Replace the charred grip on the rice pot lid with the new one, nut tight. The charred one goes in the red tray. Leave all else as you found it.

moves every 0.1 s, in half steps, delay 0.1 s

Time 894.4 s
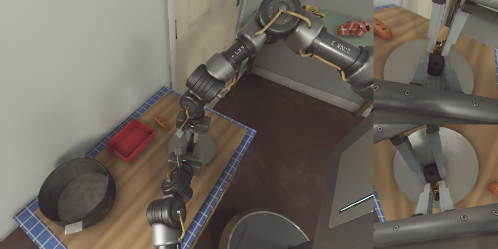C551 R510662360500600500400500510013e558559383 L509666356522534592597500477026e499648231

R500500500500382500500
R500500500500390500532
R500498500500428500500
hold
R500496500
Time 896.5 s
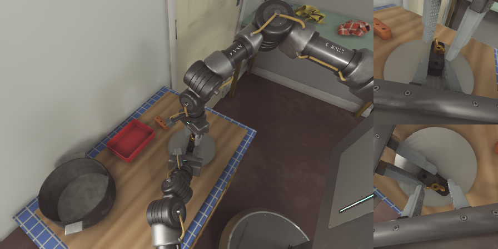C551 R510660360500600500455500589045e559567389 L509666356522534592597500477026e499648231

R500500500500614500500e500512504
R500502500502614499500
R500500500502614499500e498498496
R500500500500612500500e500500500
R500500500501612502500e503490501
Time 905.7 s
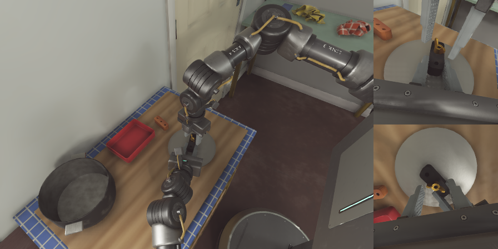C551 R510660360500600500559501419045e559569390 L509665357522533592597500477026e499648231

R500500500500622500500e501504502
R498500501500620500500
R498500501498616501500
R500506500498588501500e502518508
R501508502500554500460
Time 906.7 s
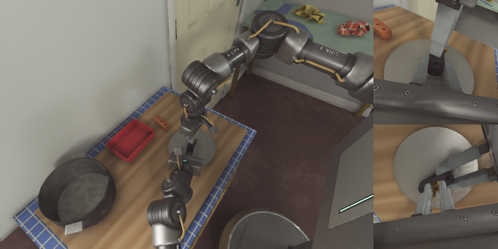C551 R510661360500600500447500415013e559573391 L509666357522533592597500477026e499648231

hold
hold
R500502500500454500500
R500500500500410500500
R500498500500384500500
R500498500500384500500e499468487
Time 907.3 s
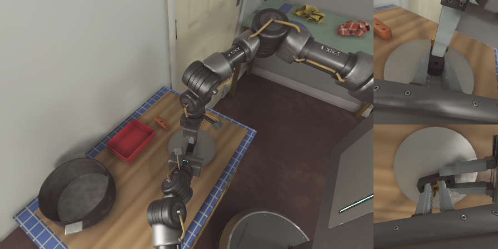C551 R510661360500600500492500400013e559571390 L509665357522533592597500477026e499648231

R500496500500384500500
R500494500500384500500
R501494502500384500500
R499494503500382500500e499466483
R499494503500384500500
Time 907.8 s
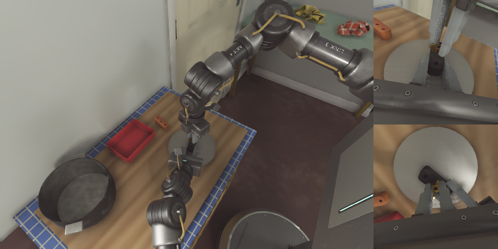C551 R510661360500600500580500440013e559564387 L509665357522533592597500477026e499648231

R498494501500384500500
R500496500500384500500
R500500500500384500500
R500500500500384500500e499486489
R498500501500384500500e501496497
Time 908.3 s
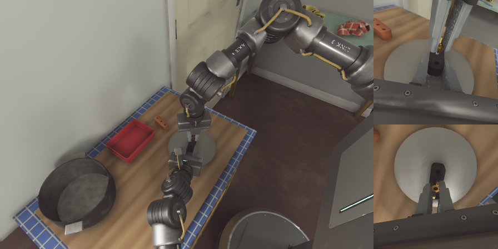C551 R510660360500600500597500525013e559558384 L509665357522533592597500477026e499648231

R498500501500384500500e500502500
R498500501500384500500e500500500
R500500500500384500500e500500500
R500500500500382500500
R500502500500384500500e501500502
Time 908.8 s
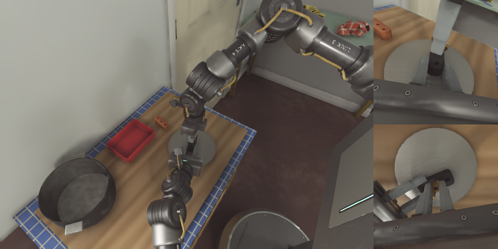C551 R510660360500600500531500595013e558558383 L509665357522533592597500477026e499648231

R500500500500384500500e501506506
R500500500498384501500
R500500500500384500500e500502500
R499498498500384500500
R499500498499384498500e501502502
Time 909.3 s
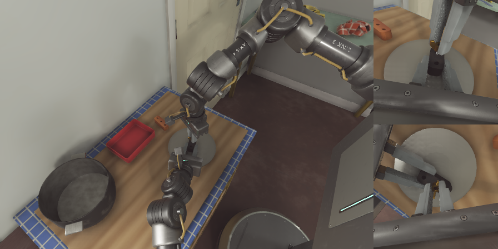C551 R510660360500600500437500578013e559557383 L509665357522533592597500477026e499648231

R500500500500384500500e498504501
R500502500500382500500
R501500502500382500500e500500500
R500498500500384500500
R500500500500384500500
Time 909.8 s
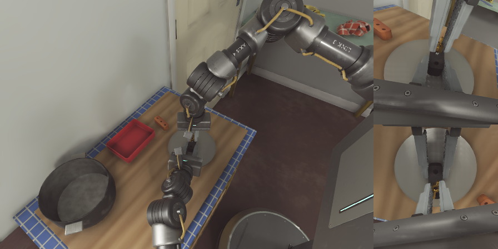C551 R510660360500600500401500489013e559557383 L509665357522533592597500477026e499648231

R500500500500392500500
R500500500499428498500
R501500502499468498500
R499500503500494500500
hold
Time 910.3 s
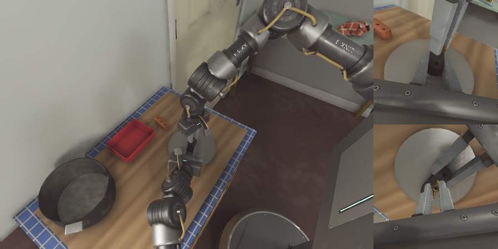C551 R510660360500600500426500433013e558554380 L509665357522533592597500477026e499648231

R500500500
R500496500 L502506499498500501518
R500488500 L502504499
R506472504 L500502500496500500500
R516454510 L501498502490500502500
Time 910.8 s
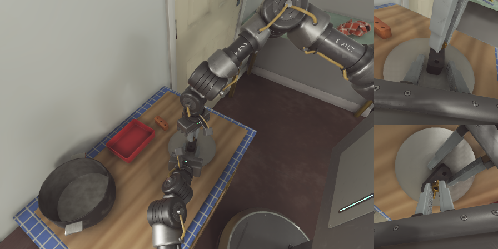C551 R510658360500600500425500433013e559552380 L509666356522535591597500477044e499648231

R533438518 L502498504480500505500
R549432530 L503498507470500507500
R565438540 L502498508462500509500
R576450549 L502500508460500510500
R582462553 L502500508459500510500
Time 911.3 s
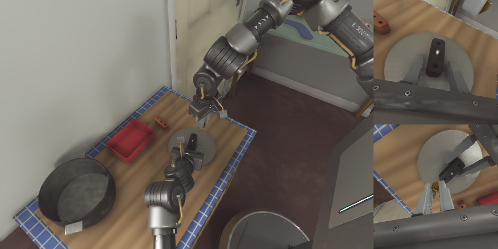C551 R521644367499600500426500433013e569541387 L510666358520554582597500477044e493641238

R583474550 L502502508458500509500
R570484542 L502500508458500509500
R552490531 L501500506459500510500
R531494519 L501498506465502510500e492422583
L500498504472500506500
